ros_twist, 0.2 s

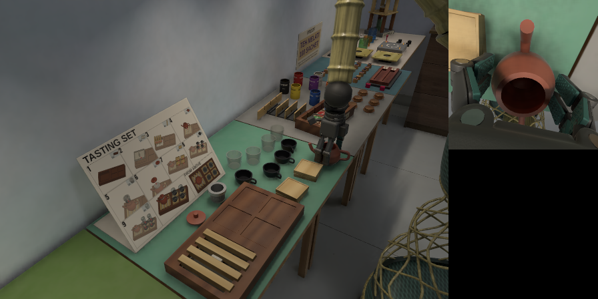R 480 -192 780, 0 0 -100, -51 -86 0, 92. Camera 679 811 1460, 14 -82 -56, -99 -14 -4

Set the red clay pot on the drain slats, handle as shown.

twist: {linear: {x: 0.001, y: 0.003, z: -0.004}, angular: {x: 0.00, y: 0.00, z: 0.00}}
gripper: {position: 0.092}
